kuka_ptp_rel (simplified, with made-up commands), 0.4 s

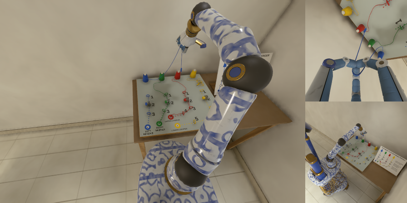R joints 46 31 56 68 -32 59 -103, 677 -123 1126, 58 -6 -82, -25 94 -24, 0, tips 0 -7 133, 6 4 134, -7 4 133. Torso joints 438. Base. Head -6 51. Camera 15 142 1456, 62 -7 -78, -11 -99 0

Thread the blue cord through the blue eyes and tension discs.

PTP_REL {A1 0.25, A2 -0.88, A3 0.55, A4 1.08, A5 0.88, A6 0.36, A7 0.39}
